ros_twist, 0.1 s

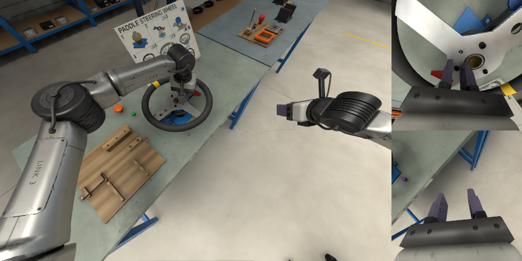R 507 -330 183, 63 13 -76, 20 -98 0, 44. L 626 49 115, 0 0 -100, 18 98 0, 18. Base. Head 0 63. Camera 223 0 566, 45 0 -89, 0 -100 0

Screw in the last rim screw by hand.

right_twist: {linear: {x: 0.000, y: 0.000, z: 0.000}, angular: {x: 0.00, y: 0.00, z: 0.00}}
right_gripper: {position: 0.044}
left_twist: {linear: {x: 0.000, y: 0.000, z: 0.000}, angular: {x: 0.00, y: 0.00, z: 2.17}}
left_gripper: {position: 0.018}
cmd_vel: {linear: {x: 0.000, y: 0.000}, angular: {z: 0.00}}
head: {pan: 0.00, tilt: 0.00}
